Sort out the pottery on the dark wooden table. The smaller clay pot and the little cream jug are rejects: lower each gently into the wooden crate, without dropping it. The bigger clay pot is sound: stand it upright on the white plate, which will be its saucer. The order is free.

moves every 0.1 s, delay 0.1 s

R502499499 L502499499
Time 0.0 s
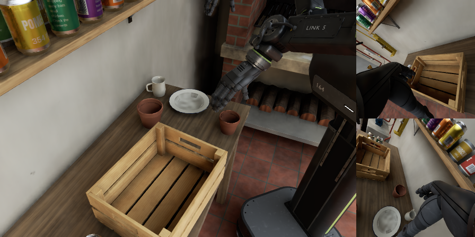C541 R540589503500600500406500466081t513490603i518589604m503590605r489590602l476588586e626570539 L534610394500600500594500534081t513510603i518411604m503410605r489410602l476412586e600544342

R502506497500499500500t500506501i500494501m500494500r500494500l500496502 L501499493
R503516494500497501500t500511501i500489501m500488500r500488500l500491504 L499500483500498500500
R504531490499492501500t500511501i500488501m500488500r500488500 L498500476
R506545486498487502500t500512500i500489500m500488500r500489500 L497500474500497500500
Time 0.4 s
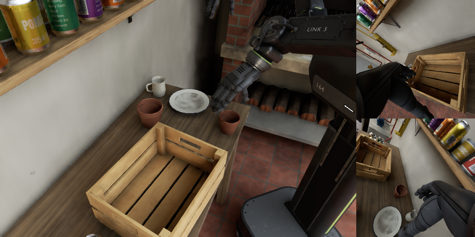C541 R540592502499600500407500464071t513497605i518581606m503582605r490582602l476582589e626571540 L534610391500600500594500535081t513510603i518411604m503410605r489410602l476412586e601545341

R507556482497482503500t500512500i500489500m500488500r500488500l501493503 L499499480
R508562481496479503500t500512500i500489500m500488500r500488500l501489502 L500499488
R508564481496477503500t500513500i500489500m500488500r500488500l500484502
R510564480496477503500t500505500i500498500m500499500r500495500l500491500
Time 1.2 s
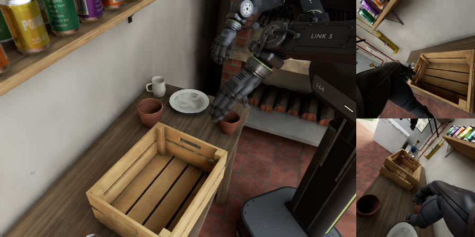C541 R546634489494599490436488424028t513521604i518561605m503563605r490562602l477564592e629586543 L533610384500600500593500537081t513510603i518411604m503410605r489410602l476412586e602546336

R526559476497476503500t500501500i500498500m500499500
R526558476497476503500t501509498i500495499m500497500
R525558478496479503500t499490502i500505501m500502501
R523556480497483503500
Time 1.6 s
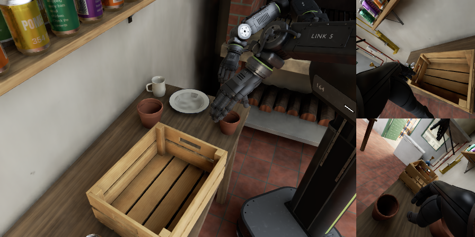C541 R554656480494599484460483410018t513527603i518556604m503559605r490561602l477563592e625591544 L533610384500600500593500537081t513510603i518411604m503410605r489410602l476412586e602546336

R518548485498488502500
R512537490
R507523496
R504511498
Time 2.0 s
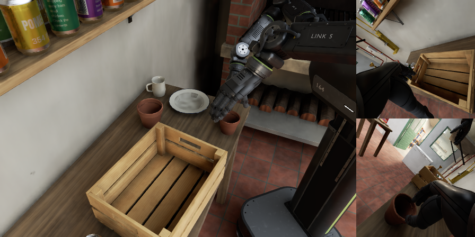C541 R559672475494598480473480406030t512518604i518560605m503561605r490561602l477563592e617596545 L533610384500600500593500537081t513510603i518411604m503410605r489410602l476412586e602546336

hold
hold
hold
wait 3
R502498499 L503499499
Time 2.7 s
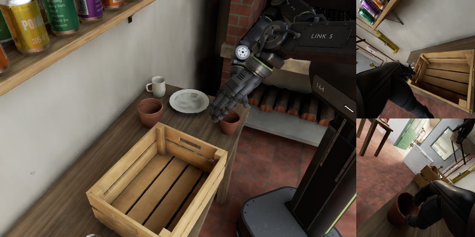C541 R559674475494598481473480406030t512518604i518560605m503561605r490561602l477563592e615597545 L533610384500600500593500537081t513510603i518411604m503410605r489410602l476412586e602546336

hold
hold
hold
hold
R500510498
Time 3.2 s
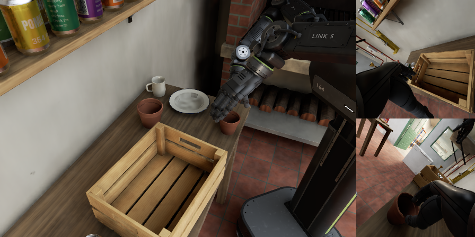C541 R560673475494598481473480406030t512518604i518560605m503561605r490561602l477563592e615597545 L533609384500600500593500537081t513510603i518411604m503410605r489410602l476412586e603546336

R500522495
R499532493
R499536493
R499532494e469508496
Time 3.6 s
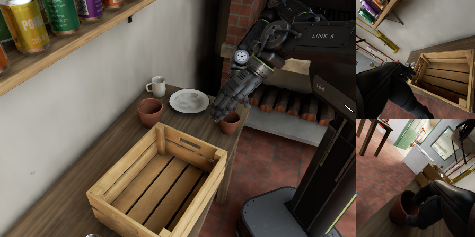C541 R559680474495598480473480406030t512518604i518560605m503561605r490561602l477563592e610599545 L533609384500600500593500537081t513510603i518411604m503410605r489410602l476412586e603546336

R500524496e474503496
R501513498
hold
R502501499
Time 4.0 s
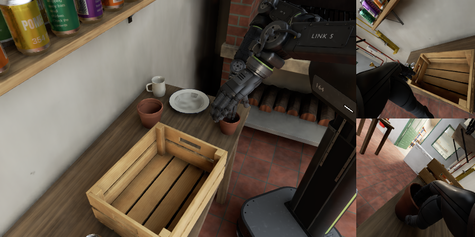C541 R558689472495598480473480406030t512518604i518560605m503561605r490561602l477563592e601601544 L533609384500600500593500537081t513510603i518411604m503410605r489410602l476412586e603546336

hold
hold
Rt500503500i500498500m500497500r500497500l500498500
Rt500506500i500496500m500495500r500495500l500495500
Ri500496500m500495500r500495500
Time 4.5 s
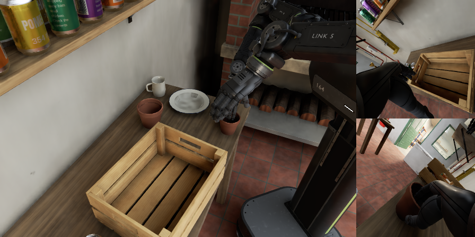C541 R559690472494598481473480406028t512519604i518559605m503560605r490560602l477562592e601601543 L533609384500600500593500537081t513510603i518411604m503410605r489410602l476412586e603546336

Rt500505500i500496500m500495500r500495500l500495500
Rt500504500i500496500m500495500r500495500l500495500
Rt500504500i500496500m500495500r500495500l500495500
Rt500504500i500496500m500495500r500494500l500494500
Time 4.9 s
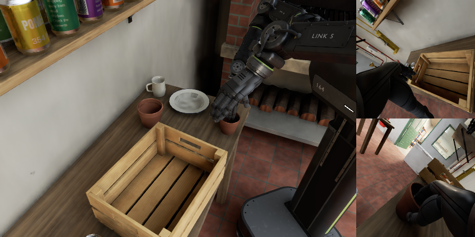C541 R559690472494598481473480406017t512525604i518555605m503554605r490554602l477556592e601601543 L533609384500600500593500537081t513510603i518411604m503410605r489410602l476412586e603546336

Rt500504500i500496500m500495500r500494500l500494500
Rt500504500i500496500m500495500r500494500l500499500
Rt500505500i500495500m500495500r500494500
Rt500503500i500495500m500495500r500495500
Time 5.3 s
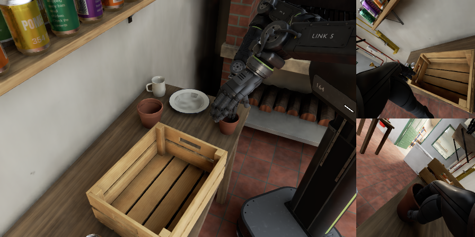C541 R559690472494598481473480406007t513529605i518550605m503547605r489546603l477551592e601601543 L533609384500600500593500537081t513510603i518411604m503410605r489410602l476412586e603546336

Rt500501500i500498500r500499499l500499500
Rt501513495i500494497m500498498r500497498
Rt503525488i499488494m500496496r501495498
Rt504533482i499484492m501493495r501496498l500498499
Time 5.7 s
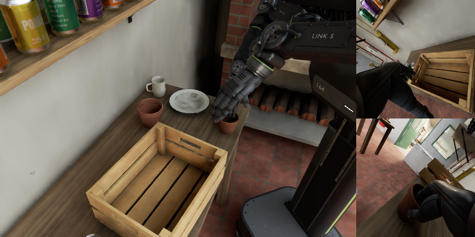C541 R559690472494598481473480406003t513530605i518548606m503544605r489545602l477551592e601601543 L533609384500600500593500537081t513510603i518411604m503410605r489410602l476412586e603546336

Rt503530483i499483492r501495498l500498499
R501497499t502529484
R500488499
R499476498t501527485i502482492
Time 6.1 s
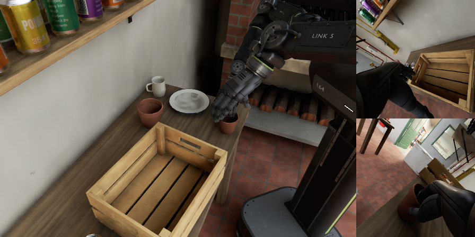C541 R559689472494598481473480406000t515534603i515548605m505543604r490544602l477549591e601601543 L533609384500600500593500537081t513510603i518411604m503410605r489410602l476412586e603546336

R495461493
R490450486t500525486i503480491
R481446477t499522489i503481492
R473449468500501500500t499523488i503480491
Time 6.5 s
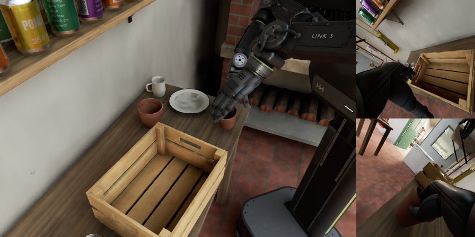C541 R557678470495598481473480406000t515536603i514549605m504544604r490542601l477549591e604596544 L533609384500600500593500537081t513510603i518411604m503410605r489410602l476412586e603546336

R467453461500503500500t498525486i501480490
R466456458500504500500
R468455456499505501500
R472454455499505501500
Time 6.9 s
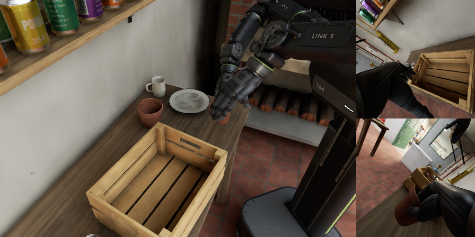C541 R546662459495598482471481406000t516535603i517549605m505544604r490543602l477549591e595594542 L533610384501600500593500537081t513510603i518411604m503410605r489410602l476412586e603546336

R476454453499505501500
R478456452499505500500
R476462449499505500500
R472470446499505501500t497526486r501495498l501499500e445507463
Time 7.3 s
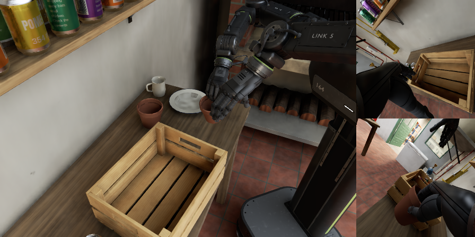C541 R536646443494598482466481408000t516535603i517549605m505544604r490544602l477549591e581598537 L533609384500600500593500537081t513510603i518411604m503410605r489410602l476412586e603546336

R468481443499505501500e444505456
R465490442499505501500e447505451
R464498442500505501500e451507446
R464503442500505501500t496526486i499481491m499493497e457506445
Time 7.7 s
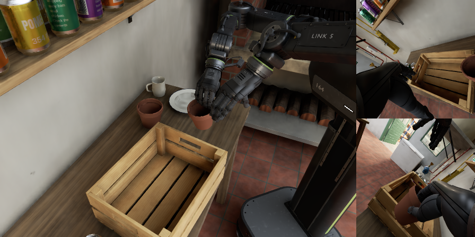C541 R522638421492598482461481410000t515535603i517548605m505544604r490544602l478549591e557601518 L533610384500600500593500537081t513510603i518411604m503410605r489410602l476412586e603546336

R464510444500505501500
R465518446499505501500
R466527448499505501500
R468534451499504501500
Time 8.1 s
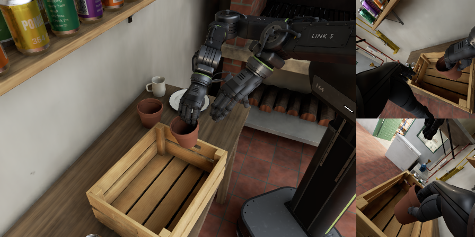C541 R510641404492598483456481412000t515534604i518548605m503543605r490544602l478549591e547603504 L533609384500600500593500537081t513510603i518411604m503410605r489410602l476412586e603546336

R469539453500504501500t495526485i498482491m501494497r500494497
R470541454500504501500
R470543454
R470543455
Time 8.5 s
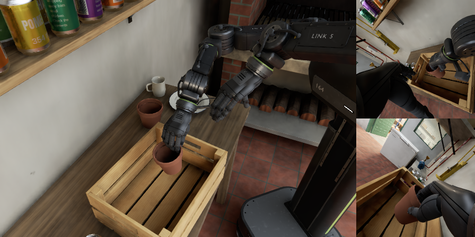C541 R498653387491598483452481414000t515534604i518548605m504543605r489544602l478549591e541610484 L533610384500600500593500537081t513510603i518411604m503410605r489410602l476412586e603546336

R473546459e503521437
R476548465e509522439
R484546477e511523451
R492542489t494526486r502493497e512522467
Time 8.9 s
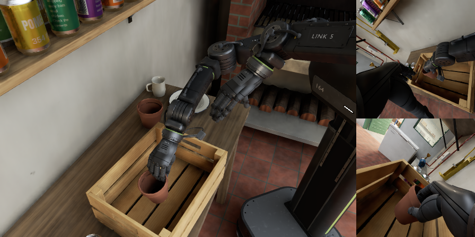C541 R488669372491598483451481415000t515534603i518548605m504543605r489544602l478549591e541617463 L533610384500600500593500537081t513510603i518411604m503410605r489410602l476412586e603546336

R498532498
R500523503
R502516504 L501499501
R502512504
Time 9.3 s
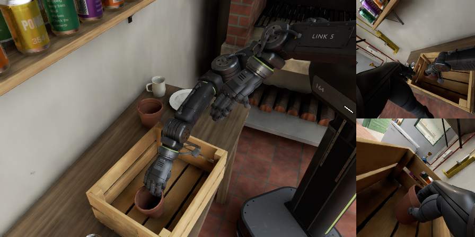C541 R485681369490598483451480415000t514534603i518548605m504543605r490544603l478549591e544623454 L533609384500600500593500537081t513510603i518411604m503410605r489410602l476412586e603545336

R503511505
R504509505
R504506505
R503503503
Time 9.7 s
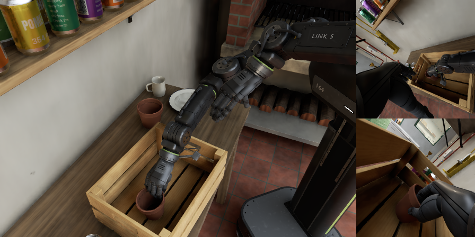C541 R486686371490598483451480415000t514533604i518547605m504543605r490544603l478548591e545626455 L533609384500600500593500537081t513510603i518411604m503410605r489410602l476412586e603546336

hold
Rt494527485i499484492m500495497r500494497l499500500
hold
R501499500500500500500
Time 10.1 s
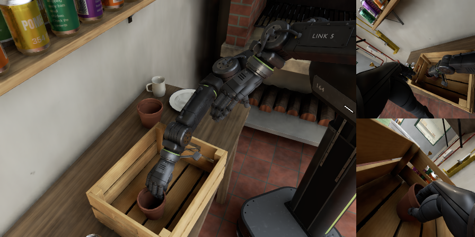C541 R486686371489598483451480415000t514533604i517547605m504543604r490544602l478548591e545626455 L533609384500600500593500537081t513510603i518411604m503410605r489410602l476412586e603546336

Rt495526486i501482492
Ri502481491r501493497
hold
Rt497523489i500485493m500496498r501494497
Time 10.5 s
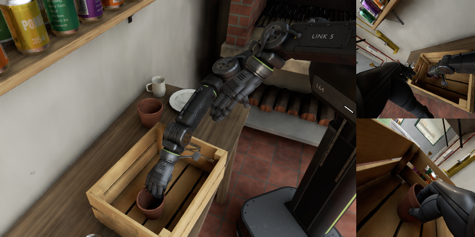C541 R486686371489598483451480415000t512533604i517547605m503543604r489544602l477549591e545626455 L533609384500600500593500537081t513510603i518411604m503410605r489410602l476412586e603546336

Rt498510496i500494498m500498499r501497499
Rt500501500i499501500m500501500r500501500
Rt499501499m500502500r500501500l499501500
Rt499500499i499503500m500503500r500502500l499502500
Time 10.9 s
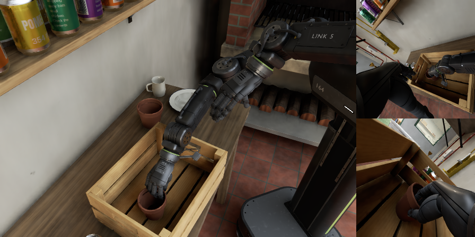C541 R486686371490598483451480415002t513530604i518546605m503543604r489544603l478549591e545626455 L533609384500600500593500537081t513510603i518411604m503410605r489410602l476412586e603546336

R502499501t499499499i499503500m500503500r500502500
Rt500497499i499505500m500506500r500504500l500505500
Rt500490500i500511500m500512501r500513500l499510500
Rt501487500i501511500m500513501r500511500l499511500
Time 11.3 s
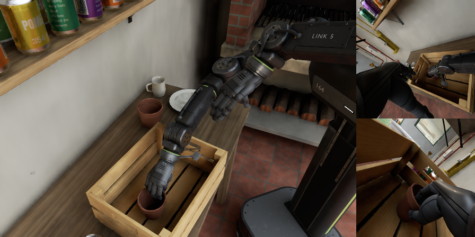C541 R486686371490598483451480415008t512528604i517550605m503547604r489547603l477552591e545626455 L533609384500600500593500537081t513510603i518411604m503410605r489410602l476412586e603546336

Rt501490501i501507501m500510501r500508499l500508500
Rt500496500r500506499
Rm500502500
R502498501t500501500r500503500
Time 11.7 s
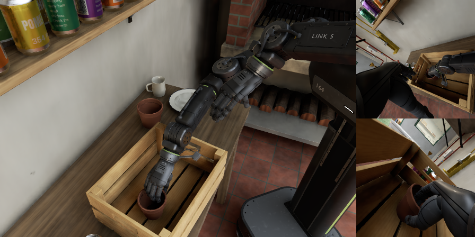C541 R486686371490598483451480415031t513517604i518561606m503560605r489558602l477562591e545626455 L533609384500600500593500537081t513510603i518411604m503410605r489410602l476412586e603546336

R503491502
R504481504
R504466509
R505454517
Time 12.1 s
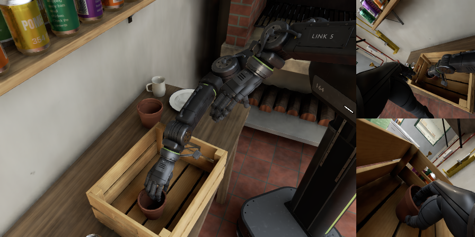C541 R486683372490598483451480415030t512518604i518560606m503560605r489561602l477563591e543623459 L533609384500600500593500537081t513510603i518411604m503410605r489410602l476412586e603546336

R504452530499504500500
R503456544499508501500
R501465554498514503500
R500472559498518504500
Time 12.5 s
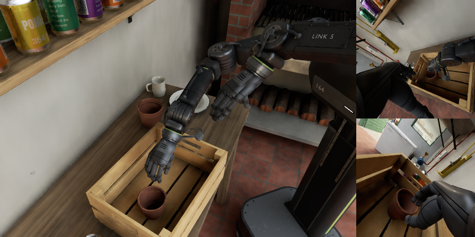C541 R487669380488598483448479417030t513518604i518560606m503560605r489561602l477563591e541618471 L533609384500600500593500537081t513510603i518411604m503410605r489410602l476412586e603546336

R499477560497521505500e510495556
R499479561497522505500
R499479560497522505500
R499480560497523505500
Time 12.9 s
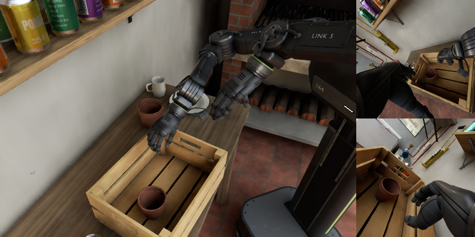C541 R487660401479596483432473432030t512518604i518560606m503560605r489561602l477563591e544615492 L533609384501600500593500537081t513510603i518411604m503410605r489410602l476412586e603546336

R498482561497523505500
R497486562497523505500
R497492563498523505500
R497500562498523505500e521497532
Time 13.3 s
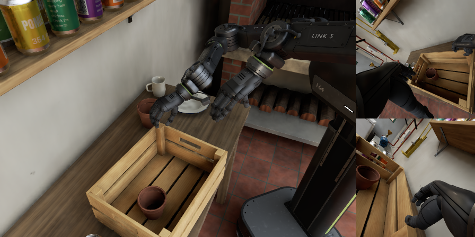C541 R486653422469594487418466454030t512518604i518560606m503560605r489561602l477563591e551615507 L533609384501600500593500537081t513510603i518411604m503410605r489410602l476412586e603546336

R497507562498523505500e521497529
R498512561498523505500
R499515561497523505500
R499516561497522505500
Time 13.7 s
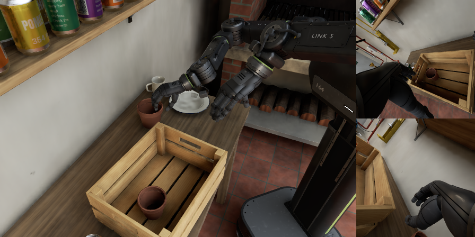C541 R484655447459591495411459482030t513518604i518560606m503560605r489561602l477563591e561614520 L533609384500600500593500537081t513510603i518411604m503410605r489410602l476412586e603546336

R499519559498519505500
R499521554499514504500
R500522541500509502500
R500521526
